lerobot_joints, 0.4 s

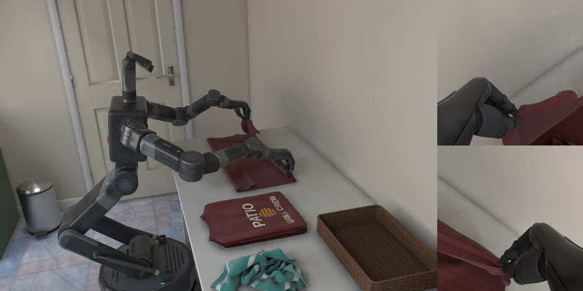R joints 77 50 -74 83 -148 40 -127, 707 -307 859, 42 0 -91, 91 0 42, 0, tips 13 39 125, 22 49 125, 2 49 126, -12 47 122, -28 49 110. L joints 64 34 -43 104 21 -77 45, 644 182 949, 41 0 -91, -91 -1 -41, 0, tips 15 -38 125, 21 -51 126, 3 -48 126, -13 -47 122, -27 -49 110. Torso joints 207. Base. Camera 144 -1890 1667, 15 91 -38, 98 -18 -7
{"right_j1.pos": 76.8, "right_j2.pos": 50.0, "right_j3.pos": -73.8, "right_j4.pos": 82.6, "right_j5.pos": -147.7, "right_j6.pos": 39.6, "right_j7.pos": -126.9, "right_grip.pos": 0, "right_thumb_x.pos": 12.6, "right_thumb_y.pos": 39.0, "right_thumb_z.pos": 124.6, "right_index_x.pos": 22.2, "right_index_y.pos": 49.0, "right_index_z.pos": 125.3, "right_middle_x.pos": 1.6, "right_middle_y.pos": 49.0, "right_middle_z.pos": 126.3, "right_ring_x.pos": -12.3, "right_ring_y.pos": 47.1, "right_ring_z.pos": 121.9, "right_little_x.pos": -28.1, "right_little_y.pos": 49.4, "right_little_z.pos": 109.6, "left_j1.pos": 63.8, "left_j2.pos": 33.7, "left_j3.pos": -42.6, "left_j4.pos": 104.1, "left_j5.pos": 20.5, "left_j6.pos": -77.3, "left_j7.pos": 44.6, "left_grip.pos": 0, "left_thumb_x.pos": 14.5, "left_thumb_y.pos": -37.8, "left_thumb_z.pos": 125.3, "left_index_x.pos": 21.4, "left_index_y.pos": -51.4, "left_index_z.pos": 126.0, "left_middle_x.pos": 2.6, "left_middle_y.pos": -47.5, "left_middle_z.pos": 125.7, "left_ring_x.pos": -12.7, "left_ring_y.pos": -46.6, "left_ring_z.pos": 121.7, "left_little_x.pos": -27.2, "left_little_y.pos": -49.1, "left_little_z.pos": 109.6, "t1.pos": 207.5, "forward.pos": 0.0, "left.pos": 0.0, "turn_left.pos": 0.0}

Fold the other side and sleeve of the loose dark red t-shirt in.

{"right_j1.pos": 73.8, "right_j2.pos": 52.0, "right_j3.pos": -72.3, "right_j4.pos": 86.5, "right_j5.pos": -153.6, "right_j6.pos": 39.1, "right_j7.pos": -122.3, "right_grip.pos": 0, "right_thumb_x.pos": 18.7, "right_thumb_y.pos": 72.2, "right_thumb_z.pos": 108.5, "right_index_x.pos": 19.1, "right_index_y.pos": 31.1, "right_index_z.pos": 117.0, "right_middle_x.pos": 4.6, "right_middle_y.pos": 38.7, "right_middle_z.pos": 120.3, "right_ring_x.pos": -12.3, "right_ring_y.pos": 47.1, "right_ring_z.pos": 122.0, "right_little_x.pos": -28.0, "right_little_y.pos": 49.4, "right_little_z.pos": 109.6, "left_j1.pos": 57.9, "left_j2.pos": 37.0, "left_j3.pos": -42.6, "left_j4.pos": 112.3, "left_j5.pos": 16.1, "left_j6.pos": -77.0, "left_j7.pos": 48.9, "left_grip.pos": 0, "left_thumb_x.pos": 18.7, "left_thumb_y.pos": -72.8, "left_thumb_z.pos": 108.6, "left_index_x.pos": 18.9, "left_index_y.pos": -30.5, "left_index_z.pos": 116.3, "left_middle_x.pos": 4.9, "left_middle_y.pos": -38.3, "left_middle_z.pos": 121.0, "left_ring_x.pos": -12.7, "left_ring_y.pos": -46.6, "left_ring_z.pos": 121.7, "left_little_x.pos": -27.1, "left_little_y.pos": -49.0, "left_little_z.pos": 109.6, "t1.pos": 207.2, "forward.pos": 0.0, "left.pos": 0.0, "turn_left.pos": 0.0}
